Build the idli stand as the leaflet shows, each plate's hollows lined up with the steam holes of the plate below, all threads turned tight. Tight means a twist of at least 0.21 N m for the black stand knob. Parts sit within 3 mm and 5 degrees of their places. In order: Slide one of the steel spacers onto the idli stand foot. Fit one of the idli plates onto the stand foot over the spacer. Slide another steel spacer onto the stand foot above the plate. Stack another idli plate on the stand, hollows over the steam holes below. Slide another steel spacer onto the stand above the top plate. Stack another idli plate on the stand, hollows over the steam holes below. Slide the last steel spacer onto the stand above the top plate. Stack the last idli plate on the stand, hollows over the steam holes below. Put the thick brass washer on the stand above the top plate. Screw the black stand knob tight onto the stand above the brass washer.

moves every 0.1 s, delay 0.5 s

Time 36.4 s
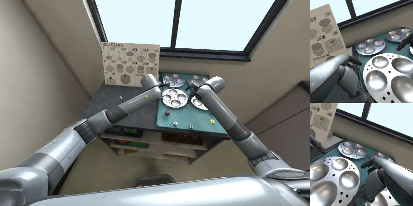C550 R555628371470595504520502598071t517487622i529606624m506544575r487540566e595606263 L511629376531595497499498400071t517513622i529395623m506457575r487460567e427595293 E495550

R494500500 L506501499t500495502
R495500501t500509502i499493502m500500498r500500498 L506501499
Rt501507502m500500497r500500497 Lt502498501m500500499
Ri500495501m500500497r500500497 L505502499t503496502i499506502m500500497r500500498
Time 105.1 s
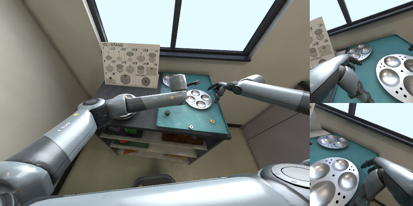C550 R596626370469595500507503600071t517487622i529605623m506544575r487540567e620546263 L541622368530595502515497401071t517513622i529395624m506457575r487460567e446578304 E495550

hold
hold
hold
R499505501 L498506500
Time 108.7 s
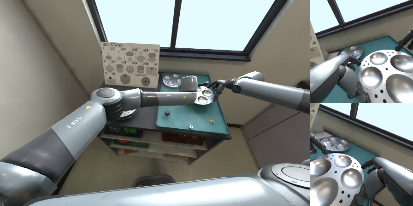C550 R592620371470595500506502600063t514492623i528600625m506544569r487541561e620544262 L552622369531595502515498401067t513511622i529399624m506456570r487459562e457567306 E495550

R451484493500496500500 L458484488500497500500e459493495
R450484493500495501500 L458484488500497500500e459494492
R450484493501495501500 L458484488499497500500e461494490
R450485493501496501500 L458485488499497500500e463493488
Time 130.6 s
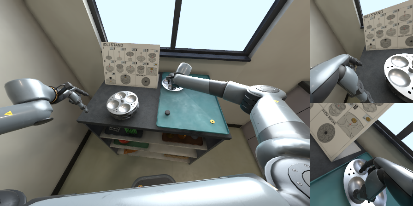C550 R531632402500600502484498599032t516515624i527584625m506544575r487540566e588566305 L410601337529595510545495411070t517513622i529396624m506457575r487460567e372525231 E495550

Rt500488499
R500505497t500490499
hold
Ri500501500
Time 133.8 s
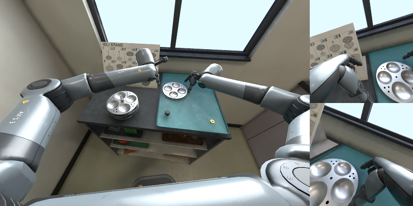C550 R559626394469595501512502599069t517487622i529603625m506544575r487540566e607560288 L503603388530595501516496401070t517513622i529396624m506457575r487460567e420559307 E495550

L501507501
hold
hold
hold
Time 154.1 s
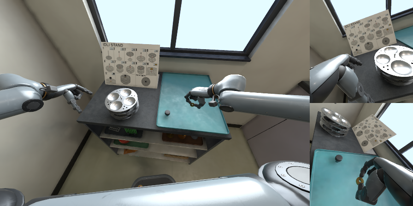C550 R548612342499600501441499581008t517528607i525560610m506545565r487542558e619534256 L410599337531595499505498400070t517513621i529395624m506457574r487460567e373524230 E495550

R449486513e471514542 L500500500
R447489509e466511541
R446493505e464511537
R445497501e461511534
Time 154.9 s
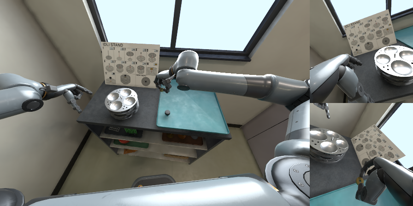C550 R505598357499600500441499581008t517528607i525560610m506545565r487542558e604551293 L410599337531595499505498400070t517513621i529395624m506457574r487460567e373524230 E495550

R448506495e454504516
R452506496e456502512
R463505497e466502507
R475503497
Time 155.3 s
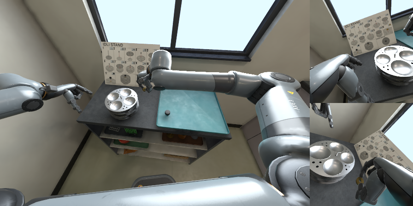C550 R481598357499600500441499581008t517528607i525560610m506545565r487542558e586556307 L410598337531595499505498400070t517513621i529395624m506457574r487460567e373524230 E495550

R488502499
hold
hold
hold
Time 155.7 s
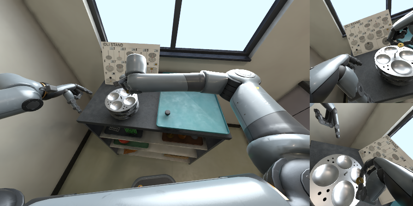C550 R460601356499600500441500581008t517528607i525560610m506545565r487542558e566558315 L410599337531595499505498400070t517513621i529395624m506457574r487460567e373524230 E495550

hold
hold
hold
hold
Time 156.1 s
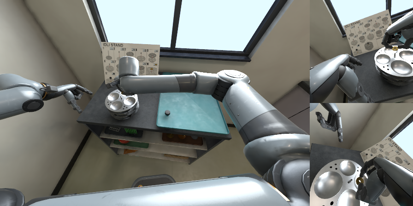C550 R455602355499600500441499581008t517528607i525560610m506545565r487542558e560559316 L410599337531595499505498400070t517513621i529395624m506457574r487460567e373524230 E495550

hold
R500497500498500503500
R500495500496500506500
R501493500494500509500
R501494500492500510500
R501498500494500507500
R500503500497500504500
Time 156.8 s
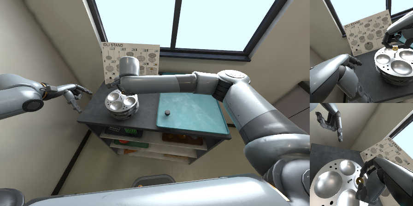C550 R455602356499600501441499581008t517528607i525560610m506545565r487542558e560559316 L410599337531595499505498400070t517513621i529395624m506457574r487460567e373524230 E495550

hold
R500501500499500501500
hold
hold
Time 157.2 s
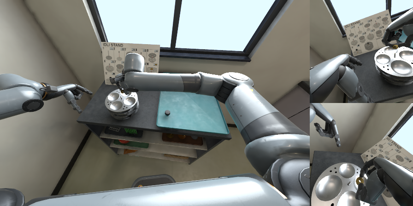C550 R455599355487599492441499581008t517528607i525560610m506545565r487542558e564561315 L410599337531595499505498400070t517513621i529395624m506457574r487460567e373524230 E495550

hold
hold
hold
Rt500502499i500495497
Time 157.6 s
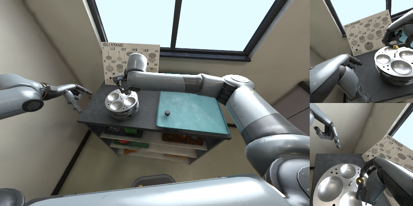C550 R455600355483598489441499581008t517528607i525560610m506545565r487542558e565563315 L410599337531595499505498400070t517513621i529395624m506457574r487460567e373524230 E495550

hold
hold
hold
hold
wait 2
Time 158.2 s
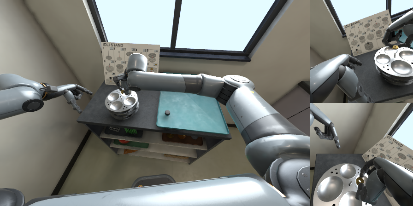C550 R455600355483598489441499581008t517528608i525560610m506545565r487542558e565563315 L410599337531595499505498400070t517513621i529395624m506457574r487460567e373524230 E495550

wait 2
R495502494499500499500
R491504489498500498500
R491505490498500498500
R494505494498500498500
R497504496
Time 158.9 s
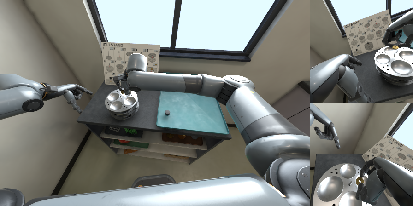C550 R455600355483598489441499581008t517528608i525560609m506545565r487542558e565563315 L410599337531595499505498400070t517513621i529395624m506457574r487460567e373524230 E495550

hold
R501500500
hold
hold
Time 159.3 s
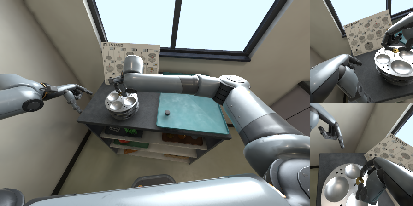C550 R452602352485598487441502581008t517528608i525560609m506545565r487542558e562563315 L410599337531595499505498400070t517513621i529395624m506457574r487460567e373524230 E495550

hold
hold
R500502500
R501504500
R500506500
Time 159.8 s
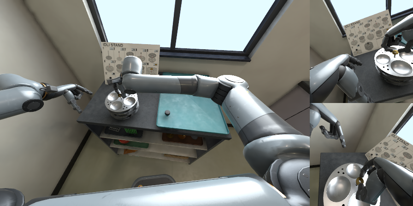C550 R451603351486598486441503581008t517528608i525560609m506545565r487542558e561563315 L410599337531595499505498400070t517513621i529395624m506457574r487460567e373524230 E495550

R500506500
R500504500
hold
hold
hold
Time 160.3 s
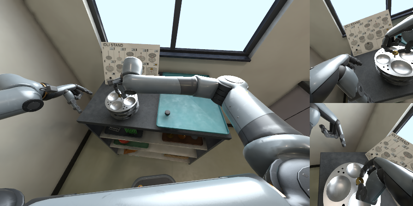C550 R451604351486598486441503581008t517528608i525560609m506545565r487542558e561564315 L410599337531595499505498400070t517513621i529395624m506457574r487460567e373524230 E495550

R500505499
R500509499
R500509499
R500507500t500501499i500496498
Rt500501500i500499500
Rt500499500i500501500
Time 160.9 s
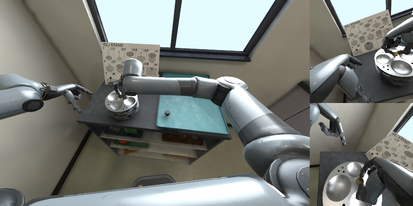C550 R451605351486598486441503581008t517528608i525560609m506545565r487542558e561565315 L410599337531595499505498400070t517513621i529395624m506457574r487460567e373524230 E495550

Rt500498500i500502500
Rt500497500i500503500
Rt500493501i501509500m500499504r500499504
Rt501495500m500500506r500499505
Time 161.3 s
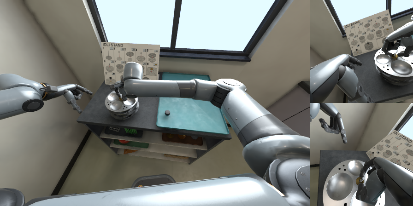C550 R451609351486598486441503581008t517528608i525560609m506545565r487542558e561566314 L410599337531595499505498400070t517513621i529395624m506457574r487460567e373524230 E495550

Rt501498499m500500506r500499506
Rm500500505r500499505
Rm500499504
R500499500t500498500i500503500r500500502
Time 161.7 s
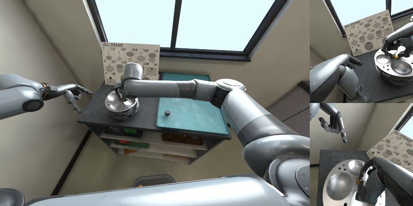C550 R451609351486598486441503581011t517526608i525562609m506545565r487542558e561567314 L410599337531595499505498400070t517513621i529395624m506457574r487460567e373524230 E495550

R500494500
R500487500
R500479499t500499500e500487503
R500475499e501485503
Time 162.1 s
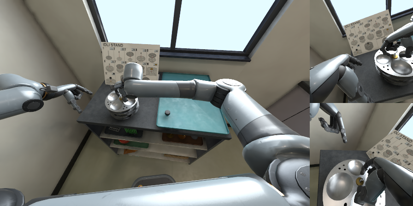C550 R451609351486598486441503581019t517522608i526570609m506544572r487540565e561567314 L410599337531595499505498400070t517513621i529395624m506457574r487460567e373524230 E495550

R500477500e501487502
R500483500
R500491500
hold
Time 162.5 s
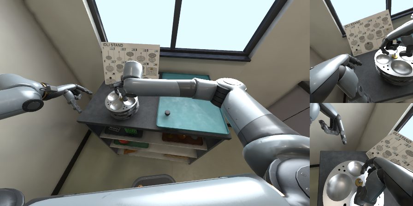C550 R451606351486598486441503581021t517520607i526573609m506543574r487540567e561565315 L410599337531595499505498400070t517513621i529395624m506457574r487460567e373524230 E495550

hold
hold
hold
hold
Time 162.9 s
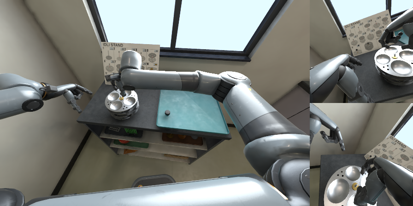C550 R451597351486598486441503581022t517520607i526573609m506543574r487540567e561560316 L410599337531595499505498400070t517513621i529395624m506457574r487460567e373524230 E495550

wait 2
Lm500499509
Li500499500m500490529
Lm500464545
Lm500440538
Lm500455520
Lm500474502
Lm500489499
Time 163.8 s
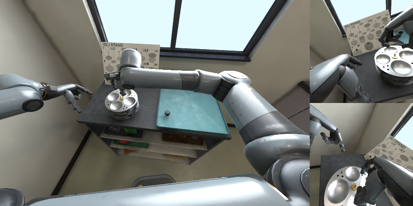C550 R451597351486598486441503581022t517520607i526573609m506543574r487540567e561560316 L410599337531595499505498400070t517513621i529395624m506457577r487460567e373524230 E495550

hold
hold
hold
hold
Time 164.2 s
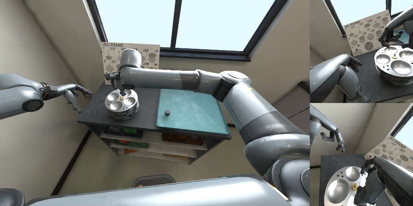C550 R451597351486598486441503581022t517520607i526573609m506543574r487540567e561560316 L410599337531595499505498400093t517513621i529395624m506411625r487460567e373524230 E495550

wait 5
R508499503500501500500
R518499506500502500500
R531499510500503500500
R540499513500504500500
R546499515500505500500
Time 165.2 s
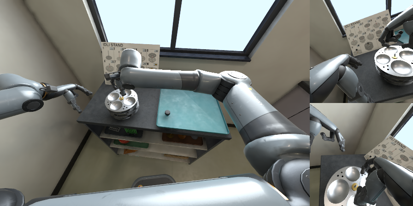C550 R451597351486598486441503581022t517520607i526573609m506543574r487540567e561560316 L410599337531595499505498400096t517513621i529395624m506393625r487460567e373524230 E495550

R549499516500505500500 L502499500t500490502i500503501m500502500
R550499516500505499500e538493485 L508497500500502501500t500484502i499508501m500508500
R550499517500505499500 L518494501500504502500t500482502i499511501m500511500
R550499517500505499500 L531492502501506503500t500486500i499509499m500511499
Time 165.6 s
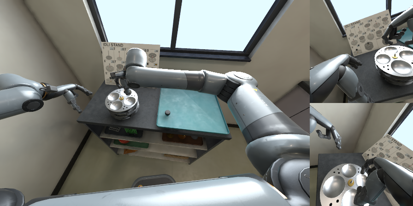C550 R456596353486598486443503582022t517520607i526573609m506543574r487540567e567560315 L410599337531595499505498400096t517513621i529395624m506393625r487460567e373524230 E495550

R550499517500506500500 L543492502501509504500t500488500m500511500
R550498517501506500500 L551494503502510504500t500494500i500505499m500512500
R549499517501505500500 L553497503502510504500t500493500i499510500m500512500
R549499517500505499500 L554499503502510504500t500495500i499512500m500512500
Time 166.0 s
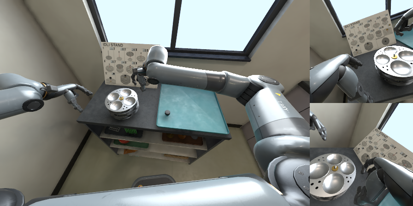C550 R479596360484598488450503587022t517520607i526573609m506543574r487540567e583559309 L411598337531595499504498400089t517504623i528400625m506396625r487460567e373524230 E495550

R550498517500505499500e521489481 L554501503502511503500t500497500i499510500m500505500e498523539
R550498517500505500500e519488481 L554503504502511503500t500498500m500504500e502524544
R550499517500506500500e517490482 L554506503502511504500t500498500i500501500e506525547
R550499517500506500500 L553511503502511504500t500492499i500503499m500505499r500500498
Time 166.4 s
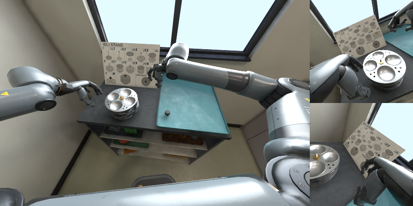C550 R500595367484598490457502590022t517520607i526573609m506543574r487540567e596557300 L428595338526597497492499400061t517488624i527410625m506412625r487460567e371528237 E495550

R550499516500505500500 L553513503502511504500t499500500i500501500m500501500r500499500
R549499516500505499500 L551517503502510504500t500502500r500500501
R549499517501506499500 L550520503502510504500i500499500r500500501
R550499517501506500500 L549522503502511503500e530524541
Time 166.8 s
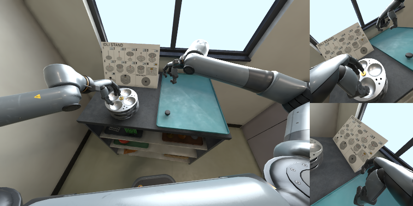C550 R522595374483598492464501593022t517520607i526573609m506543574r487540567e605553292 L451596339519598496476501403045t517484624i526423625m506422625r487460567e370539253 E495550

R550498517500505500500 L549523503502511503500e531519537
R550498516500505500500 L548524502502510504500
R549498516501505500500 L548525502502510504500
R547499516501505499500 L546524502502510503500
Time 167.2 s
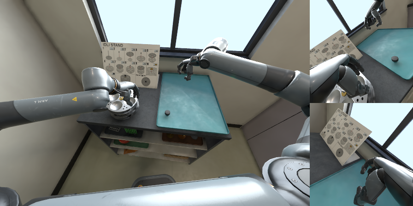C550 R544594380483598494472501596022t517520607i526573609m506543574r487540567e610550285 L473602340512599496461501408041t517482623i526424625m506424624r487459567e377551274 E495550

R542499514500505499500 L541521502502509503500
R532499511500504500500e498497503 L531516502501507502500
R521498507 L521510502501505501500
R510498503501501499500 L510505500
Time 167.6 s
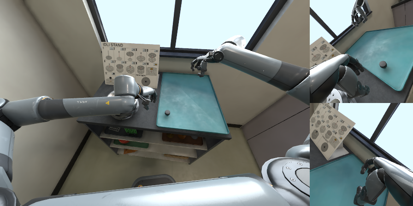C550 R565594387482598496480501598022t517520607i526573609m506543574r487540567e612549281 L494611340505600497447501416043t517483623i526424624m506424625r487460567e392561290 E495550

hold
hold
hold
hold
